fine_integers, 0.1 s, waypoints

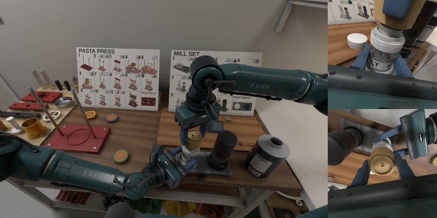R 363 -180 146, 0 0 -100, -17 99 0, 55. L 363 -182 55, 34 -92 -18, -94 -35 0, 51. Base. Camera 112 -22 494, 74 -20 -64, -26 -97 0
36324,-17988,14571,2654,-31290,5,5462,36295,-18152,5500,16227,-11231,13490,5100,0,0,0

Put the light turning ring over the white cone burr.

36288,-17910,14172,2667,-31338,19,4524,36259,-18204,5478,16301,-11129,13547,4154,17,-53,2
